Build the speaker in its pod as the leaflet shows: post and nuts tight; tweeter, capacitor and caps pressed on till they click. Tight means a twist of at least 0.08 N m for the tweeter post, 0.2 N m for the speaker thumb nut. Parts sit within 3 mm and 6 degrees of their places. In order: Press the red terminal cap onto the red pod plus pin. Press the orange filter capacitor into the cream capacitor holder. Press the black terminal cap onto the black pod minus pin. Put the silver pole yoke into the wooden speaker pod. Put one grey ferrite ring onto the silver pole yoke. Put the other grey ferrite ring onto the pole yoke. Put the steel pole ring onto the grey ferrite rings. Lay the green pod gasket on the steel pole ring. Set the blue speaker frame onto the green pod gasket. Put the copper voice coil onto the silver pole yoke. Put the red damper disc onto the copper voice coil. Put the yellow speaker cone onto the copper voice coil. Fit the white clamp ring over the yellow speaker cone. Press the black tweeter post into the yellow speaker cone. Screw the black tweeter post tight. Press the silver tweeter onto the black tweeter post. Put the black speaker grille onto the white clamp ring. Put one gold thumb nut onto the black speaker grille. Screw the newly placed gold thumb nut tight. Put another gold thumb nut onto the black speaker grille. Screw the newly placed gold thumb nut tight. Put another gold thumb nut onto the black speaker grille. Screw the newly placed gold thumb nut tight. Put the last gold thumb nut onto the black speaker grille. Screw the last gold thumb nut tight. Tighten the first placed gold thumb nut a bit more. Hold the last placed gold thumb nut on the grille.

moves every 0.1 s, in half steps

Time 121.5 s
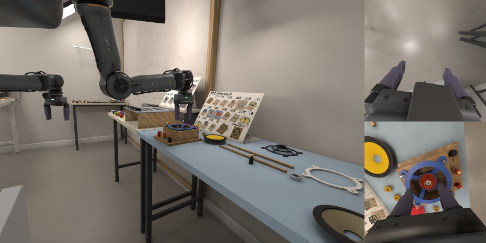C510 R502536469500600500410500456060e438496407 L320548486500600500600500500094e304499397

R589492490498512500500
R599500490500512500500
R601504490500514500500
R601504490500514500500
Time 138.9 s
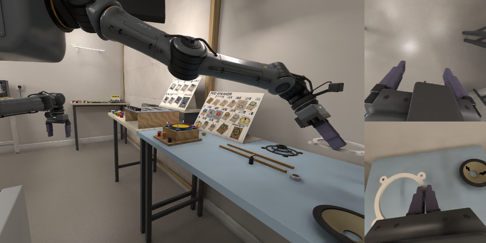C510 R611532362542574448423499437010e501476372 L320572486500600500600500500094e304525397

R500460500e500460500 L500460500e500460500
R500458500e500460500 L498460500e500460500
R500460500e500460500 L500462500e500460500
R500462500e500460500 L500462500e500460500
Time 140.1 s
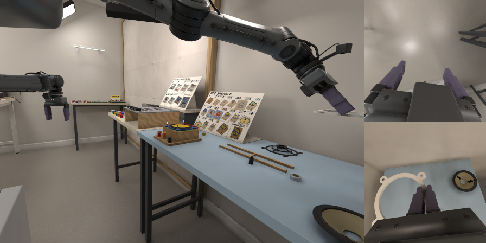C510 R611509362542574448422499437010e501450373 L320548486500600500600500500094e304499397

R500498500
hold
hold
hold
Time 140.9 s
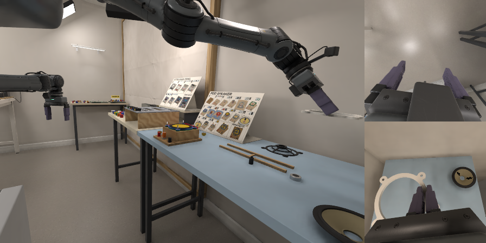C510 R604510369544577454430497429010e497456367 L320548486500600500600500500094e304499397

R428518569506470511500
R423518572506466513500
R423520574506466513500
R423520576506466511500
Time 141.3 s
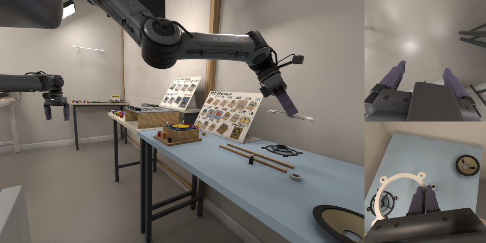C510 R587514385547583468450495413010e485471363 L320548486500600500600500500094e304499397

R422520578507466509500
R422522578507464507500
R423520576507464505500
R423520576505464505500e438548522
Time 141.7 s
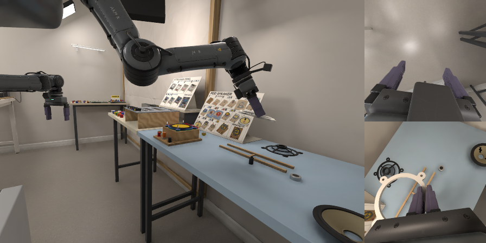C510 R569519401549586485476498403010e472483366 L320548486500600500600500500094e304499397

R422520578506464503500
R420520580506462501500 L500500500
R423518576504462499500
R423518576504464499500
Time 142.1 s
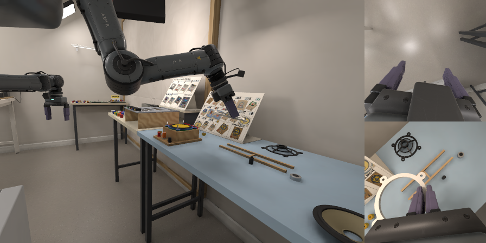C510 R551523419551586502504500400010e459490366 L320548486500600500600500500094e304499397

R423518576505464497500
R422518578505464495500
R425518577503464492500
R425518577504464490500e512466439
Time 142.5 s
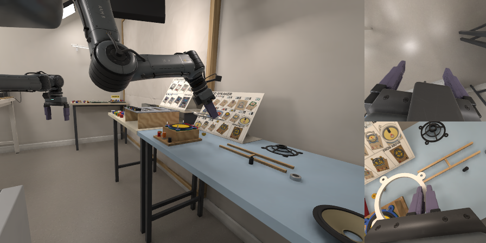C510 R534527436553583518531501405010e456487356 L320548486500600500600500500094e304499397

R423518576506464489500e526458443
R420516578506464489500
R425516573504466487500
R432518566502470486500
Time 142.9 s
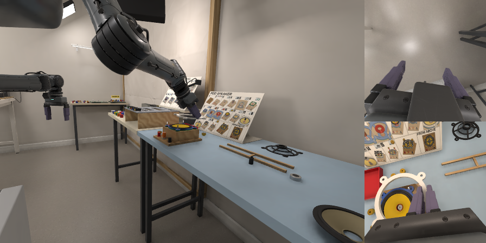C510 R517530452553577535554500416010e466477347 L320548486500600500600500500094e304499397

R445520550502478490500
R462520534503484492500
R481520517
R495518505500496498500e503500505
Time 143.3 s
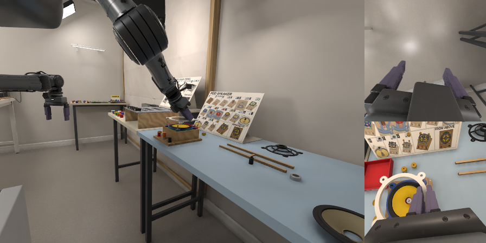C510 R510534459553574541562498422010e476471349 L320548486500600500600500500094e304499397

R500514502e497504504
R500510500
R500504500
hold
R500500500
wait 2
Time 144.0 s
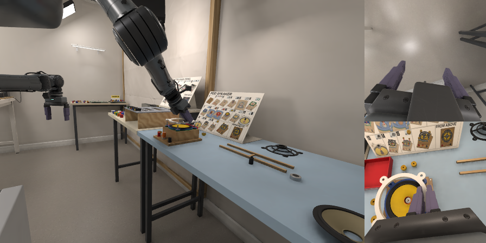C510 R510536459553574541563498422010e475472349 L320548486500600500600500500094e304499397

R498504500
R496508497500500502500
R496508497
R498510500
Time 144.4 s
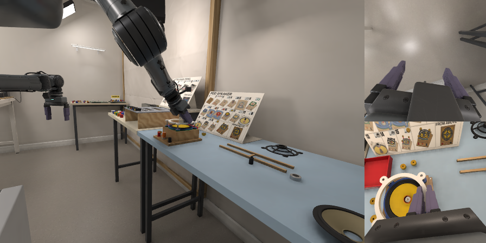C510 R509538458552575541563498422010e475472349 L320548486500600500600500500094e304499397

R500510500
R500510500
R500510500
R500510500
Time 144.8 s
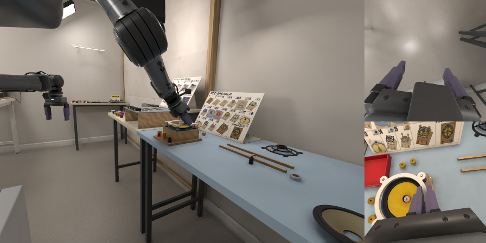C510 R509540458552575541563498422010e475472350 L320548486500600500600500500094e304499397

R500510500
R500510500
R500510500
R500510500
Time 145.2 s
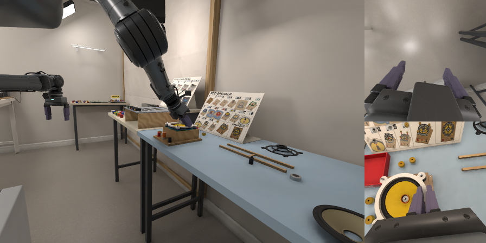C510 R509542458552575541563498422010e476472350 L320548486500600500600500500094e304499397

hold
hold
R500502500500500500510
hold
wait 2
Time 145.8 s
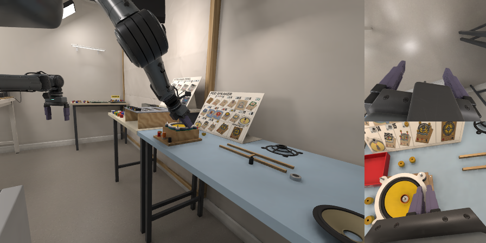C510 R509543459553574541563499422015e476472351 L320548486500600500600500500094e304499397

hold
hold
R498500500500500500512
R498490500
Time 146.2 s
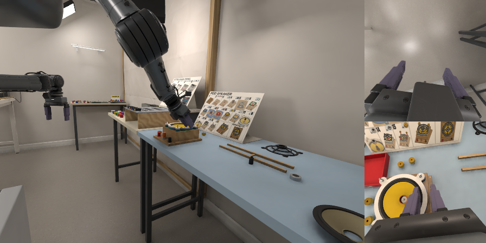C510 R510543458553574541563498422032e476472350 L320548486500600500600500500094e304499397

R500478500501504504500
R510472489504512511500
R520476477509522518500
R532490465516536527500
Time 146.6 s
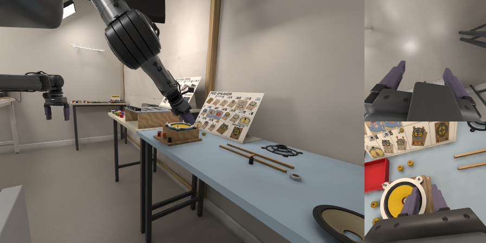C510 R512538456550577539555506417032e470475347 L320548486500600500600500500094e304499397

R542502456521548534500e408560507
R545510451522556538500
R545512447522560538500
R547512447518560537500
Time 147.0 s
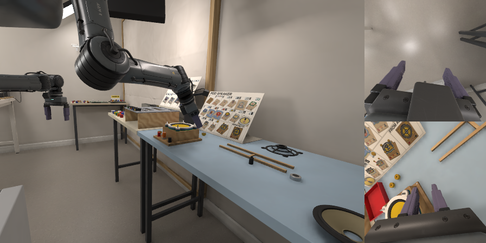C510 R522539445543584533512531406032e451488353 L320548486500600500600500500094e304499397

R547512447517560535500
R547512449517562535500
R545512447515564535500e495526592
R547512449511566532500e507518594
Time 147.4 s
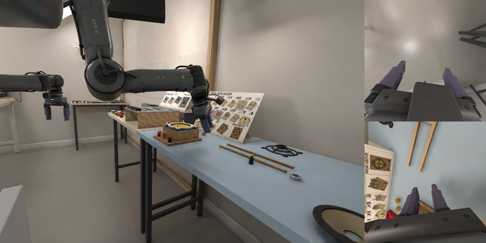C510 R532542433533591526458539418032e446495371 L320548486500600500600500500094e304499397

R547512449509566530500
R549508449507566530500
R549508447506568527500
R551508448504568525500
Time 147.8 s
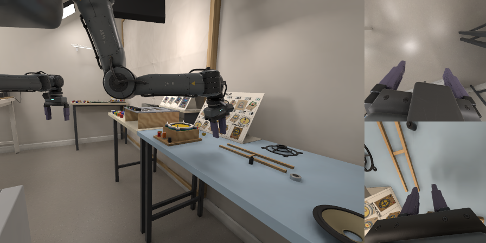C510 R542544422523596519416529454032e452496388 L320548486500600500600500500094e304499397

R550508445500568524500
R550506445498570524500
R552506446498572522500
R552506446497570520500
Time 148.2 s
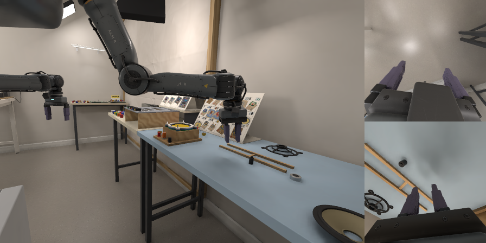C510 R553547410512599510401511506032e463491391 L320548486500600500600500500094e304499397

R550506445493568517500
R545506451492564513500
R539506458492556511500
R530508466492542509500
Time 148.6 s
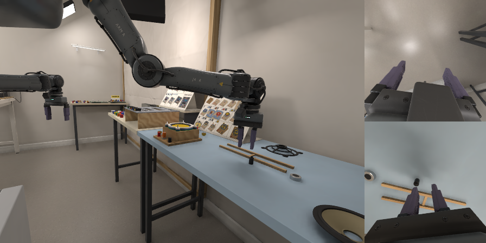C510 R562549399502600503414500552032e474485388 L320548486500600500600500500094e304499397

R522510477493528505500
R510512489498514502500
R503512496
R500508498
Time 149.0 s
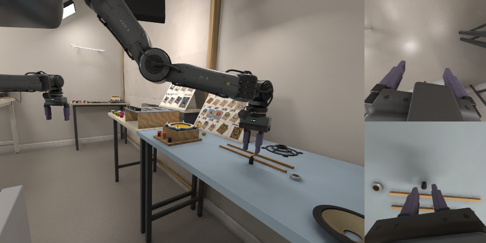C510 R565552396500600501422499563032e478482386 L320548486500600500600500500094e304499397

hold
hold
hold
R504514501
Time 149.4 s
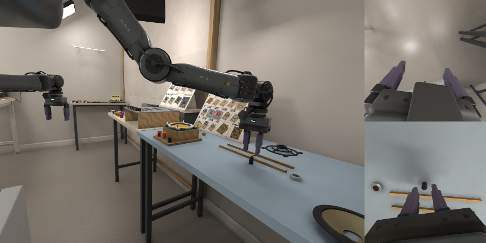C510 R565552396500600500422500563032e478482386 L320548486500600500600500500094e304499397

R506526501498500500500
R506530501
R502532500
R500526500
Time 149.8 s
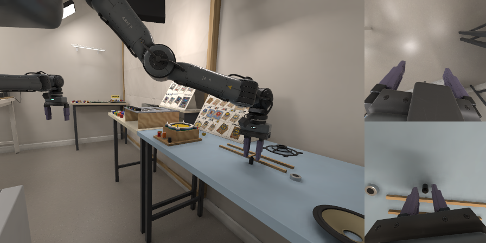C510 R566559396500600500422500563032e481479386 L320548486500600500600500500094e304499397

R500518500
hold
hold
R500500500500500500468
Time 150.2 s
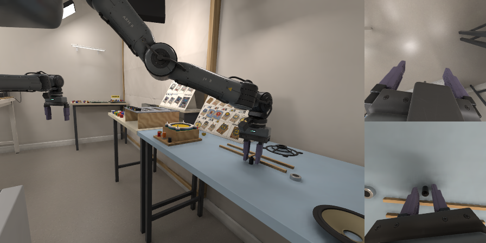C510 R566561396500600500422500563032e482479385 L320548486500600500600500500094e304499397

hold
hold
hold
hold
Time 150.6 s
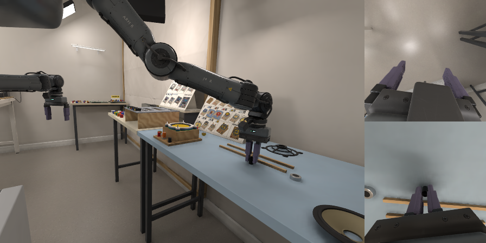C510 R566561396500600500422500563015e482479386 L320548486500600500600500500094e304499397

hold
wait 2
R500496500 L500494500
R500482500e498484502 L500482500e500482500
R500466500e498466502 L500466500e500464500
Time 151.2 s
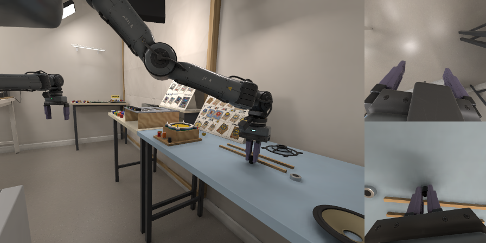C510 R566559396500600499422500563015e482478386 L320546486500600500600500500094e304498397

R500456500e498458500 L502456500e500458500
R500456500e498462500 L500456500e500460500
R500460500e500462500 L498460500e500460500
R500472502e504460501 L500472500e500462500
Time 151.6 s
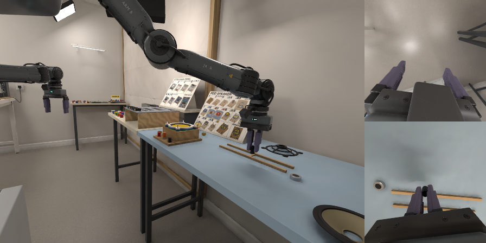C510 R566549396500600500422500563015e481469386 L320536486500600500600500500094e304489397

R500486500e502476498 L502488500
hold
hold
R500500500
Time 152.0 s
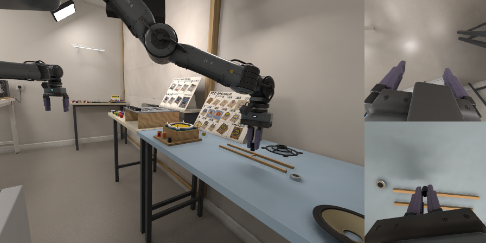C510 R566548396500600500422500563015e482466386 L320535486500600500600500500094e304486397

hold
R499498504
R490498513500496500500
R476496524500490500500
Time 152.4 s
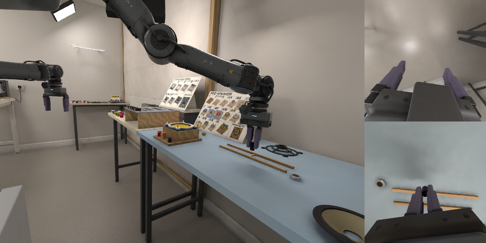C510 R566548397500600500422500562015e481466386 L320535486500600500600500500094e304486397

R458492544500482500500
R443488562500474500500
R433486574500470500500
R430486578502470502500
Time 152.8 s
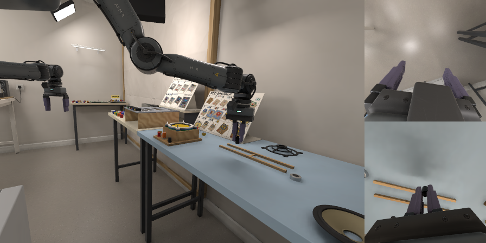C510 R555545408501600499413501549015e468475390 L320535486500600500600500500094e304486397

R430486578502468502500
R430486580500468500500
R428486579500468500500
R428486579500468502500
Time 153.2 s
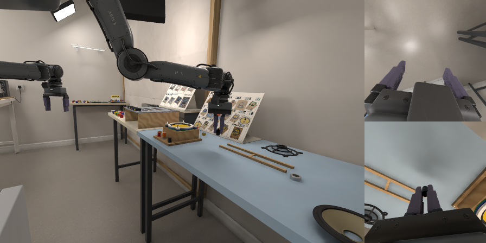C510 R538542427501600500403501523015e456481396 L320535486500600500600500500094e304486397

R428484577500468502500
R430484578500468500500
R430486578500468500500
R428488577502470502500
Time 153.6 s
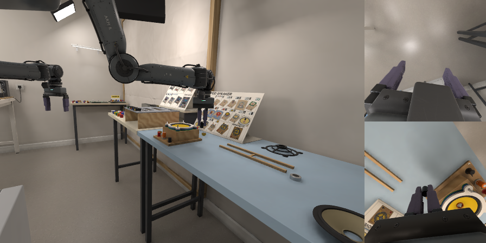C510 R522538445501600499400501498015e447483402 L320535486500600500600500500094e304486397

R428490579502470502500
R430492578500468500500
R435496572500470500500
R441504565500474500500
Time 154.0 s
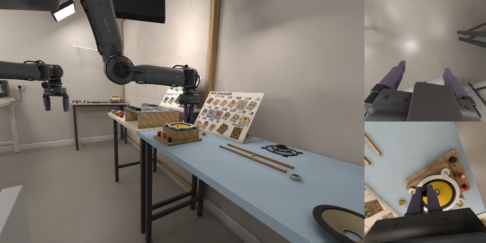C510 R506536462501600500403501475015e441483406 L320535486500600500600500500094e304486397

R453514549500480500500
R468520531500486502500
R487520516
R497516506502498500500 L500500500
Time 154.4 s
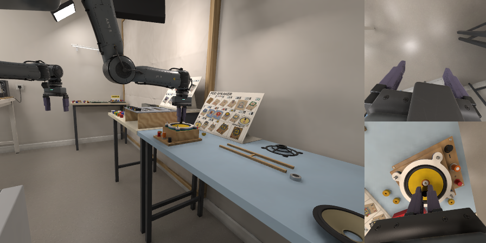C510 R498540470500600499407500464015e441483407 L320535486500600500600500500094e304486397

R500512500
R500510498
R502506500
hold
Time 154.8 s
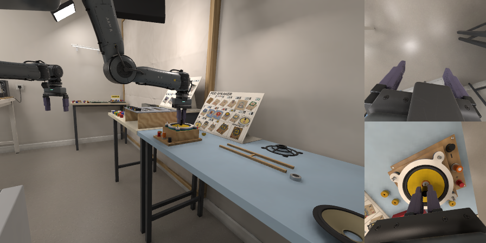C510 R498542470500600500407500464015e442483405 L320535486500600500600500500094e304486397

hold
hold
R498504500
R498510498
R498514498
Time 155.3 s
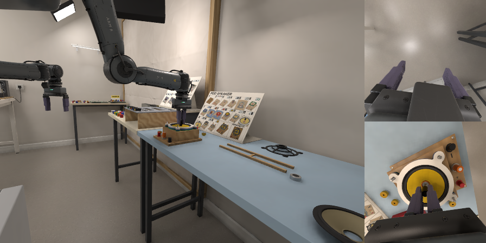C510 R498543470500600500407500464015e443483405 L320535486500600500600500500094e304486397

R498514498500504500500
R498512498500516500500
R500508498500528500500
R500506500500534500500
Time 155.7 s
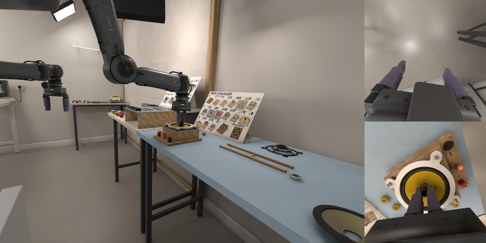C510 R498546469500600500403500475015e443483403 L320535486500600500600500500094e304486397

R500504502500536500500
R500504500500536500500
R500504500500536500500
R500504500500536500500
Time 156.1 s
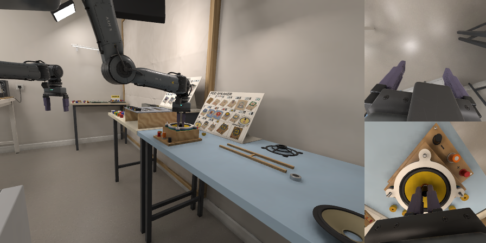C510 R498547470500600500400500504015e442484403 L320535486500600500600500500094e304486397

R500502500500532500500
R500502500502520500500
hold
hold
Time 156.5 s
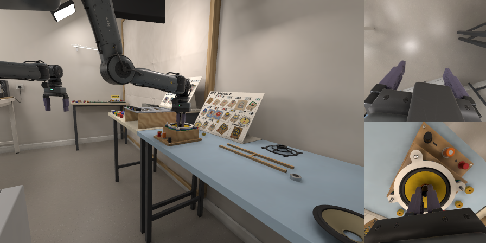C510 R498547470500600500402500519015e441484402 L320535486500600500600500500094e304486397

R500502500500546500500
R500502500500592500500
R500502500500606500500
R500502500500606500500
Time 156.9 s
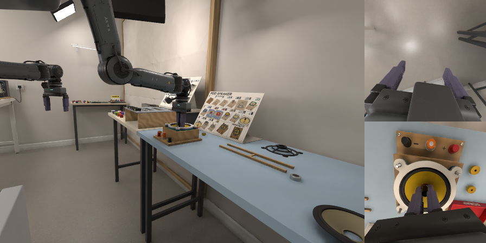C510 R498547470500600500427500568015e439484402 L320535486500600500600500500094e304486397

R500502500500606500500
R500502500500608500500
R500502500500608500500
R500502500500608500500
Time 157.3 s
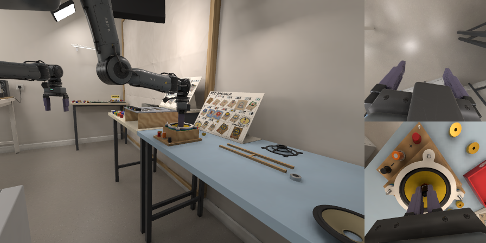C510 R498547470500600500501500600015e438484403 L320535486500600500600500500094e304486397

R500502500500608498500
R500502500500606500500
R500502500502606500500
R500502500502608498500
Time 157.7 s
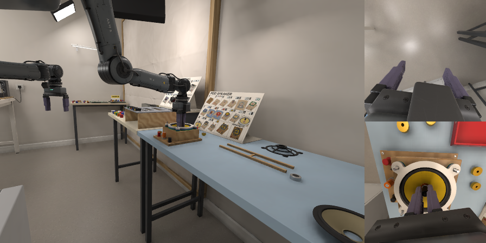C510 R498547470500600500575500566015e438484406 L320535486500600500600500500094e304486397

R498502500500608500500
R500502500500606500500e502494523
R500502502500606500500
R500502500502606500500
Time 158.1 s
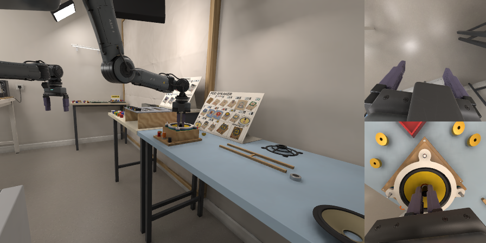C510 R498547470500600500599500489015e439482411 L320535486500600500600500500094e304486397

R500502500502606500500
R498502502500608500500e495488540
R498502500500608500500e498492524
R498502500500600500510e496496510
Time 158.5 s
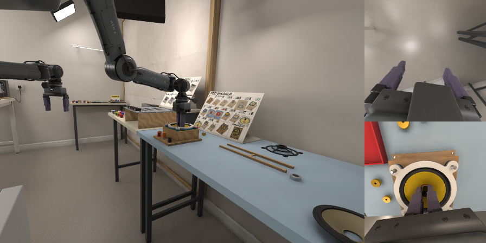C510 R498547470501600500558500419015e438480419 L320535486500600500600500500094e304486397

R498502500500572500508
R498502500500540500500e498496510
R498502500500516500500
R500502500500504500500
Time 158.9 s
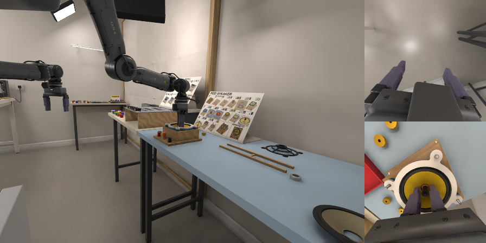C510 R498548469501600500525500403025e437479420 L320535486500600500600500500094e304486397

hold
hold
hold
hold
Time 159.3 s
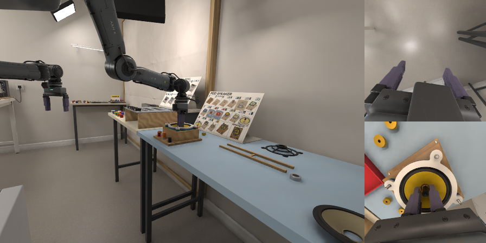C510 R498547470501600500525500403023e438479420 L320535486500600500600500500094e304486397

R502500500500454500500
R502500500500410500500
R500500498500396500500
R498500500500394500500
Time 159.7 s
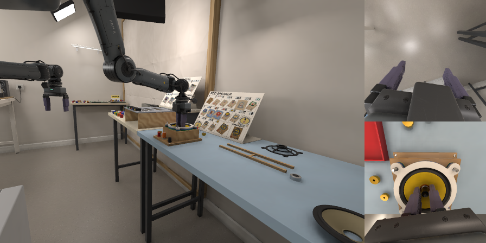C510 R498547470501600500572499430023e439481414 L320535486500600500600500500094e304486397

R498500500500394500500
R500500500500396500500
R500500500500396500500
R500500500502396500500
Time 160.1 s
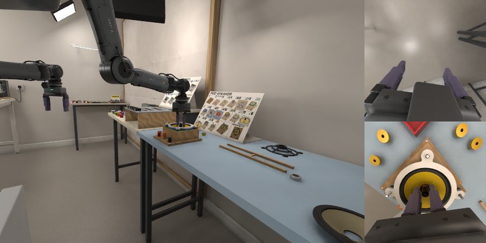C510 R498547470501600500599499515023e439483407 L320535486500600500600500500094e304486397

R500500500500396502500
R500500500500396500500
R500500500500396500500
R498500500500396500500
